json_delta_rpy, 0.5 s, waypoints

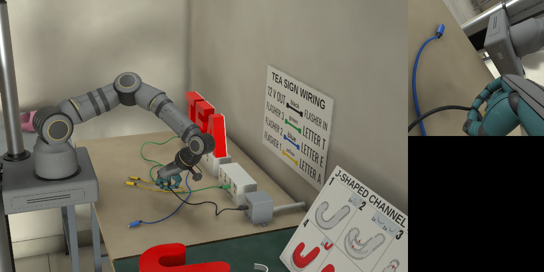R 393 -123 60, 12 32 -94, -93 36 0, 0, tips 15 30 90, 16 45 92, 6 37 53. Base. Camera -7 -1552 839, 32 87 -37, 94 -33 2

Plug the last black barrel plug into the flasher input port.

{"arm": {"position": {"x": 62.1, "y": -18.9, "z": 5.5}, "rotation": {"roll": 0.0, "pitch": -0.3, "yaw": -38.8}, "thumb": {"thumb_x": 0.7, "thumb_y": 4.2, "thumb_z": -2.1}, "index": {"index_x": 0.8, "index_y": -3.9, "index_z": -2.3}, "middle": {"middle_x": 0.0, "middle_y": 0.0, "middle_z": -0.1}}}
